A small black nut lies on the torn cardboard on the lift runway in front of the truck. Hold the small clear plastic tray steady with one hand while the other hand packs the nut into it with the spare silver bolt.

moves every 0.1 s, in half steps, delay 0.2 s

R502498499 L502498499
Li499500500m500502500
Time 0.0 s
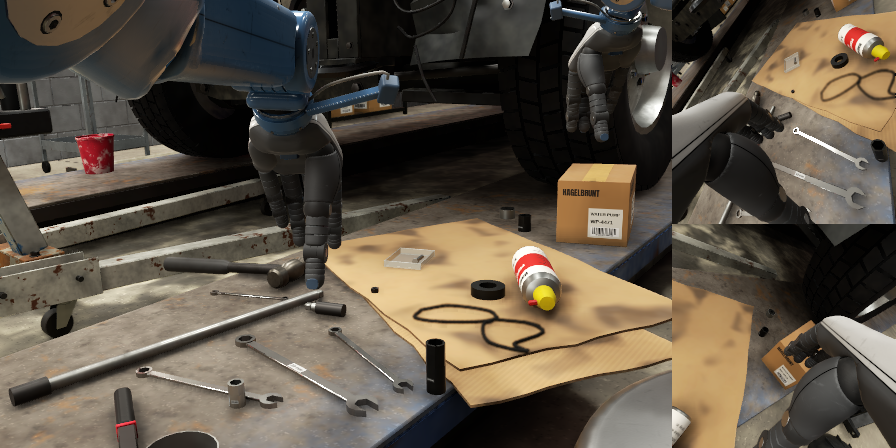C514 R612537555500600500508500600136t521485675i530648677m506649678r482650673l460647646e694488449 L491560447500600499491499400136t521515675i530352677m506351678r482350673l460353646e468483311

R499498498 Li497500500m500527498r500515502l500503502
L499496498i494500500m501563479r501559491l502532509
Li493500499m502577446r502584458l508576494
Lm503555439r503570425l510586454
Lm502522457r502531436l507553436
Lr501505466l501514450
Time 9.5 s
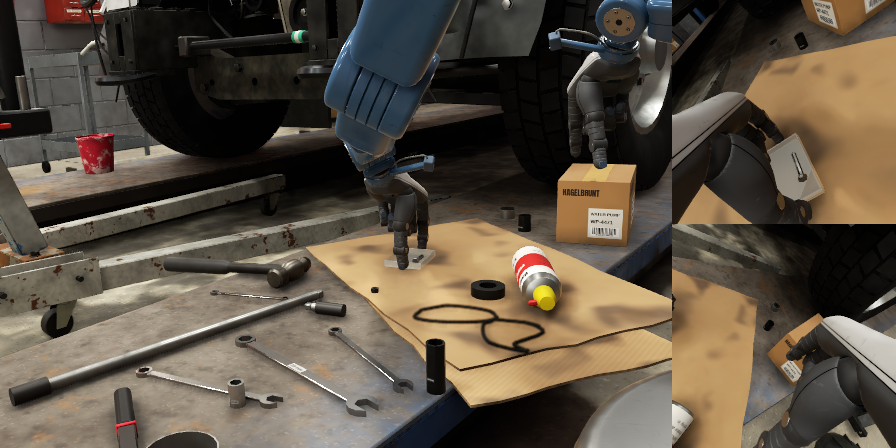C514 R612548555500600500508500600097t521484675i522643678m509562606r486557594l470555585e694499449 L533601580505600498456500410064t521492677i521374678m509438602r486443591l470444582e511507452

Lm500500496l500499497
Lr500498498
L501494497
hold
hold
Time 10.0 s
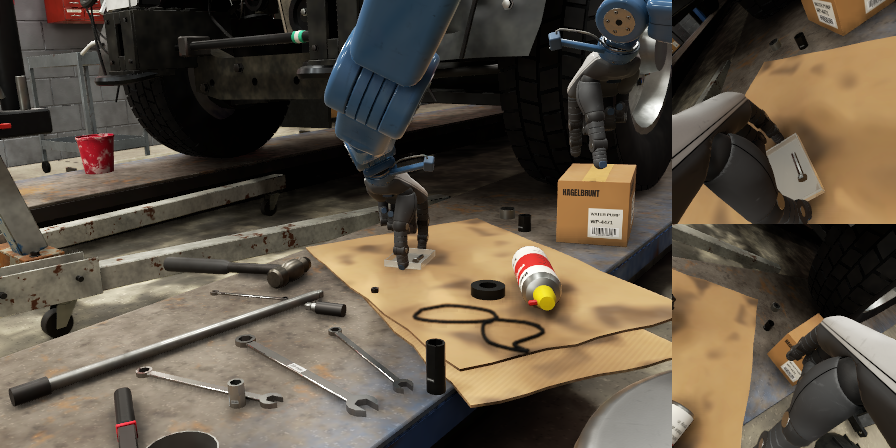C514 R612548555500600500508500600097t521484675i522643678m509562606r486557594l470555585e694499449 L533601580505600498456500410064t521491676i521374678m509438596r486442586l469443577e511507452

hold
R496502499502502506500t500503501i499500500 L507492496
R490510501504504511500t500505501 L514488491500498500500
R484518501504506518500t500504501 L527486487500496500500
R478522503506508523500t500502501 L540486482500496500500
R474528504508510529500t500501500 L556492473498494501500
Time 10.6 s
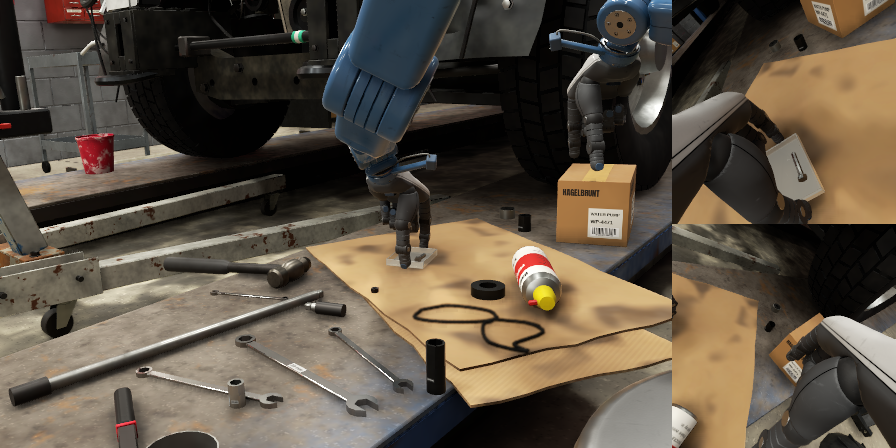C514 R610550555496600501510500600094t522487676i521643678m509562606r486557594l470555585e694501448 L534600579505600498456500410064t521491676i521374678m509438595r486441585l469443577e511508450

R472534505508512531500 L568494469498492501500
R472532505508512531500 L573498467500492500500
R474530504508512529500 L571498468500492500500
R478524503508510523500 L558502472500494500500
R482520502506508519500e490520482 L542506482500496500500
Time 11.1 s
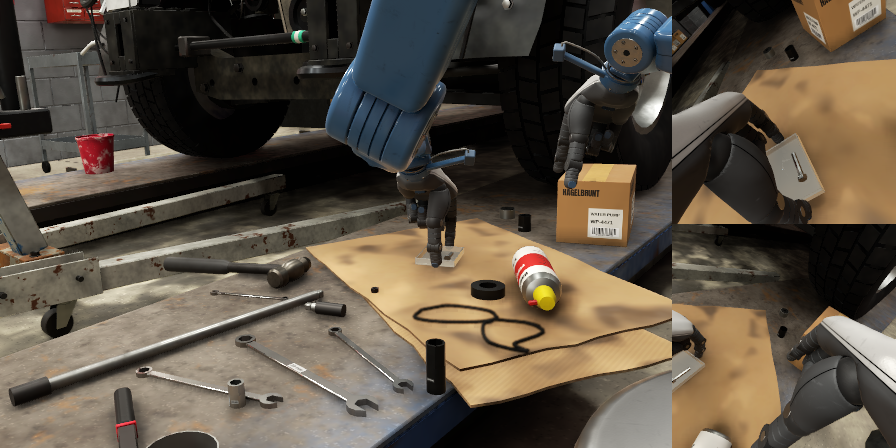C514 R602558557471596507519499598091t522489676i521643678m509562606r486557594l470555585e691510441 L550599573505600498462500407064t521491676i521374678m509438595r486441585l469443577e512516442

R488514502505506515500 L527506487
R492508501503504509500 L516504492
R496502499 L508500497
hold
L499496498
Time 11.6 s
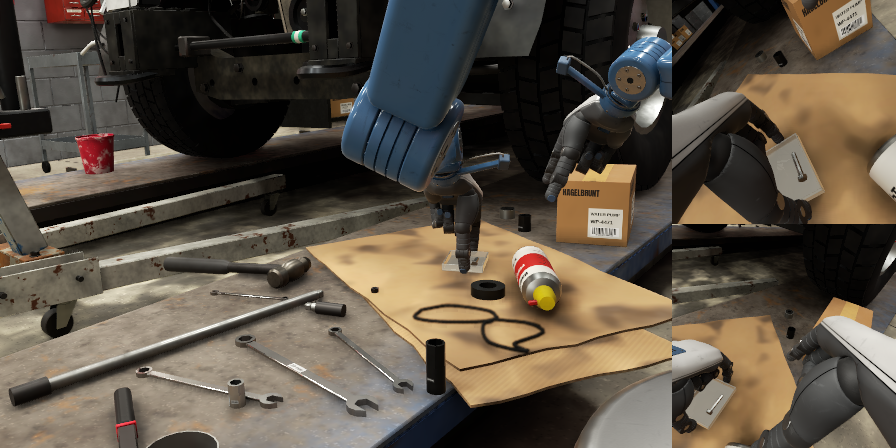C514 R596563559457590513526498597091t521490676i521643678m509562606r486557594l470555585e689515436 L560601568505600498466500406064t521491676i521374678m509438595r486441585l469443577e516521438

hold
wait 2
R500496500
R499494498
hold
L502496499
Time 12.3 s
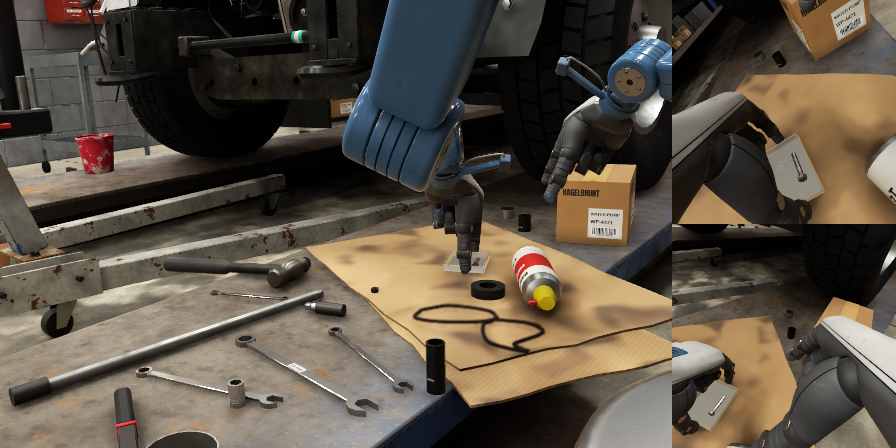C514 R596563559457589513526498597091t521490676i521643678m509562606r486557594l470555585e689515435 L560601568505600498466500406064t521491676i521374678m509438595r486441585l469443577e516521438

R502498499
hold
R500498500501500502500 Lt500497500i500503500
R497500499501500504500 L499494498t499500500i500501500
R494504500502502506500 L499490498t500501500i500499500
R492508501503504508500 L500488500
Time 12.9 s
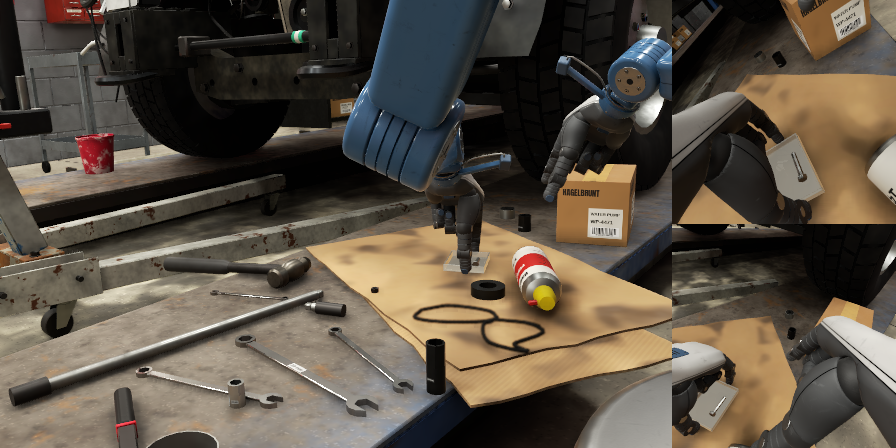C514 R596563559456589513526498597091t522490676i521643678m509562606r486557594l470555585e689515435 L561601568505600498466500406064t521492676i521374678m509438595r486441585l469443577e516521438

R490510501503504508500 L500482500t500501500i500499500
R491510503503504509500 L500472500t500502500i500498500
R488510502503504509500 L496458495501504502500t500506500i500495500m500500501
R487514500503504509500 L488446489501508502500t500506500i500495500m500500505r500500503l500500502
R487514500503504509500 L472440480501510502500m500500507r500502506
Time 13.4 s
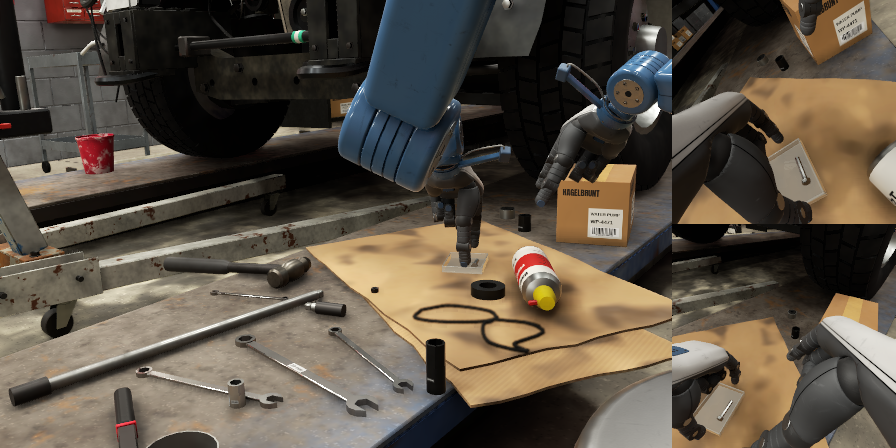C514 R593565560451585516529499596091t522490676i521643678m509562606r486557594l470555585e687518433 L560596568505600498465500406068t521494676i521372678m509438595r486441585l469443577e515521437

R488512502504504511500 L451442466501512502500m500500507r500502507l500500502
R488510502504504511500 L434450454503512501500m500500505l500500502
R490512501503504509500 L427462451503512501500r500500503l500500502
R490510501503504508500 L432472453501512502500l500500502
R492506501502502506500 L442478460499510503500l501500502
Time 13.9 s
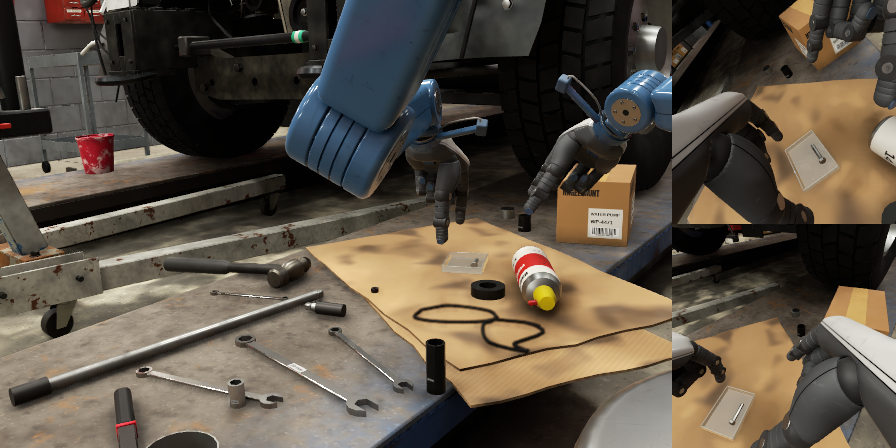C514 R589569560443580520532499595091t522490676i521643678m509562606r486557594l470555585e683521430 L548582560502600502456502410075t521499676i521368678m509438604r486443593l469443580e501520430

R494504500502502506500 L456480470498508501500
R496504501 L470482478l501501502
R498502501501502502500 L481488487
L494494494
R501498497 Ll500501501
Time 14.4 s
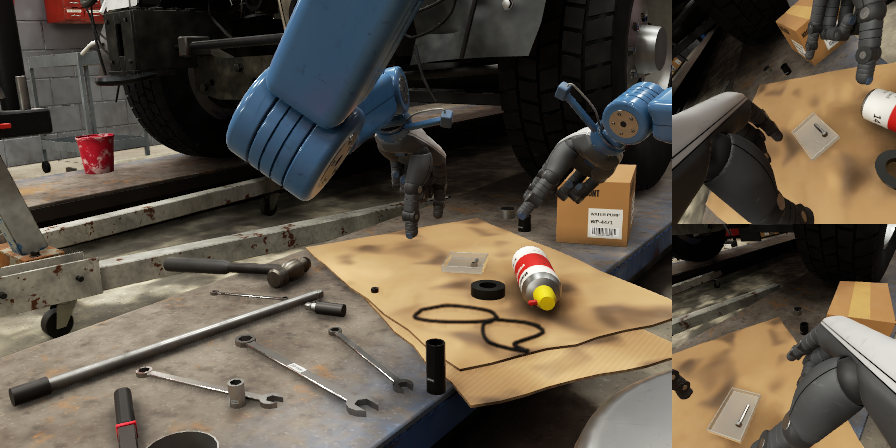C514 R587571561440577521533500594091t522490676i521643678m509562606r486557594l470555585e680522428 L536577552501600502450502413075t521499676i521368678m509438605r486443594l470443583e487518422

hold
L499498498
hold
hold
L500498500
